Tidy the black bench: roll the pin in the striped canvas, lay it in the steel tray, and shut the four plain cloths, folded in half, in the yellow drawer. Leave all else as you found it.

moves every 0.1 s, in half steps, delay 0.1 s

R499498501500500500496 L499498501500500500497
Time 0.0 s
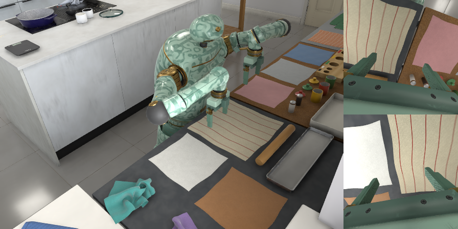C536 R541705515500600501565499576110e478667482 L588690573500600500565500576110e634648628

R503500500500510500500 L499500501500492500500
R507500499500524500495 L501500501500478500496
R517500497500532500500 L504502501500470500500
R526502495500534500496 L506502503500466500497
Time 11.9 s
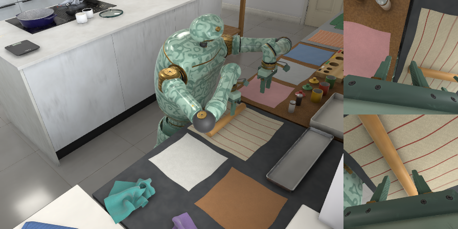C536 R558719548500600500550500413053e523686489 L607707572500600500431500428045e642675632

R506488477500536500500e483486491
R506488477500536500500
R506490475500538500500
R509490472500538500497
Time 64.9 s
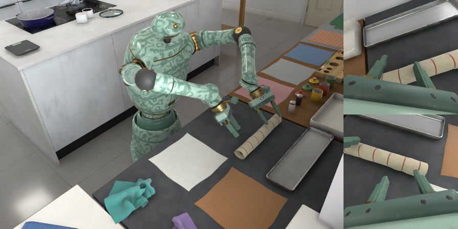C536 R562719509556577469475480405060e466649514 L606719525546567442411535470063e584654625

R420490545500474525500 L476492490524524490500
R420492545501474527500e449486494 L477492488524524490500
R419490546501472527500e448492492 L477492488523524489500
R420490545501472524500e451492495 L476492490523526489500
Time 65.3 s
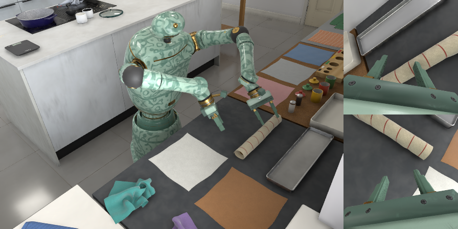C536 R545717519546586479499477403060e455644513 L602717523542574447411545493063e580652621

R422490543501474524500e458498497 L477492491524526490500
R426492539500474525500e462496498 L479492490524524490500
R429492536500472525500e470496501 L480492491523524489503
R435492533500472525500e477494503 L482492493523526489500
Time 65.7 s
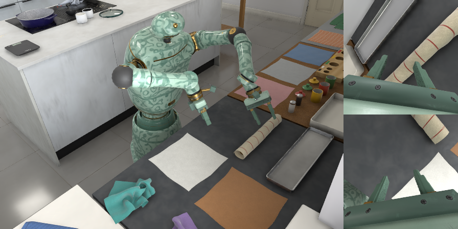C536 R529715527534593487523479405060e445643512 L597716520538579453416551518063e576651617

R440492531500474525500e484498501 L485492493523526489500
R450494526500474525500e494500500 L487496496521524490500
R457494519500474525500e506498503 L489498497524524490500
R467496515501474527500 L493496499524526490500
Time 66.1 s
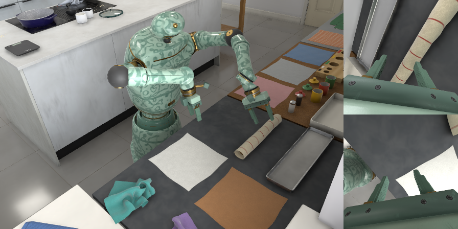C536 R517714533519598492545484412060e440642512 L594715519536584460425552541066e572652613

R479498510501474524500 L494498500521524490500
R489498506498484516500 L499498501513514493500
hold
hold
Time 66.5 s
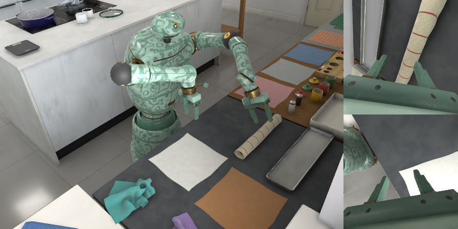C536 R513713535506600494559491420060e443640513 L593715519536587466435550557066e568653609

L500498503500500500500
hold
hold
hold
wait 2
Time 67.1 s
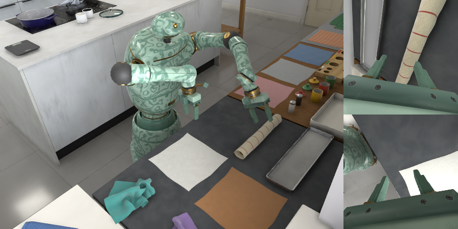C536 R513713535506600493559491419060e444640513 L593715519536587466435550557066e568653609

L499498504 B501499500
L499498507 B502498500
L500500508 B503497500
L500500511 B504497500
L498500513 B504496500
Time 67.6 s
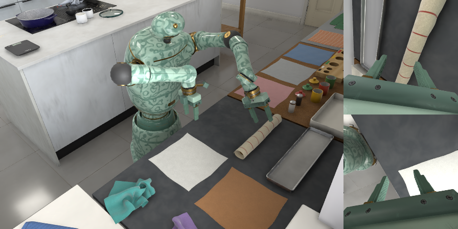C536 R513713534506600493559491419060e444640512 L593715519536587466435550557066e569652609

L498498513 B505495500
L497498514 B505495500
L497498517 B506495500
L500498520 B507494500
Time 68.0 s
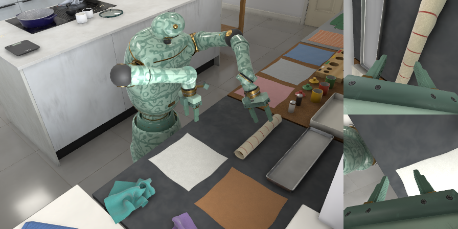C536 R513713531506600494559491419060e444640510 L593715519536587466435550557066e571650609

L500498523 B507493500
L498500521 B508492500
L497498523 B508492500
L498498524 B509492500
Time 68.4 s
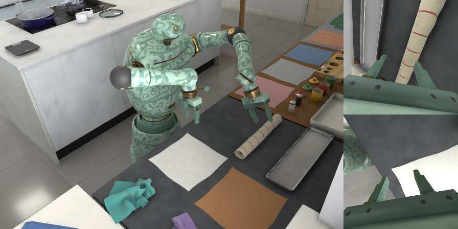C536 R514713527506600493559491419060e444640505 L593715519536587466435550557066e574647608

L498500527 B509491500
L500498528 B510491500
L497500528 B510491500
L498498530 B510490500
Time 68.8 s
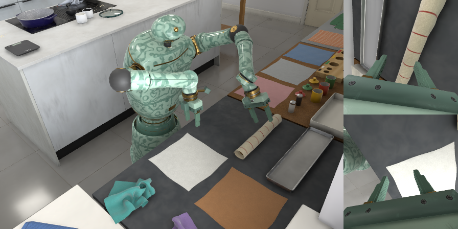C536 R514713521506600494559491419060e444640500 L593715519536587466435550557066e576644607

L497498531 B511489500
L495498532 B511489500
L498500533 B512489500
L500500534 B512489500
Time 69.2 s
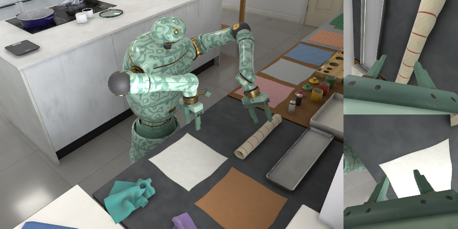C536 R514713515506600494559491419060e444640494 L593715519536587466435550557066e579641606

L497498534 B512489500
L497498534 B512488500
L497498534 B512488500
L497500534 B513488500
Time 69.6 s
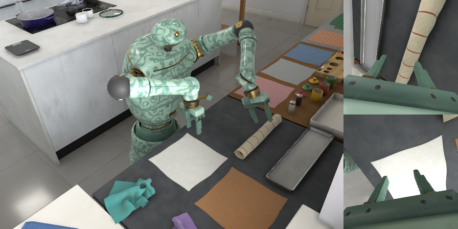C536 R514713508506600493559491419060e445640486 L593715519536587466435550557066e581638605

L497500537 B513488500
L498500535 B513488500
L497498537 B513488500
L497498537 B513488500
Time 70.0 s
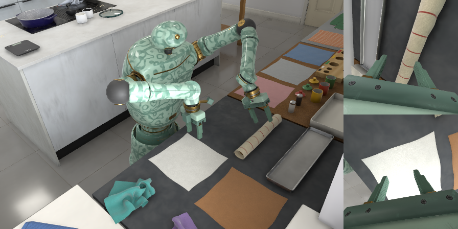C536 R515713500506600494559491419060e445640479 L593715519536587466435550557066e583636603

L498500535 B512488500
L498500535 B512488500
L495498535 B512488500
L497498534 B512488500
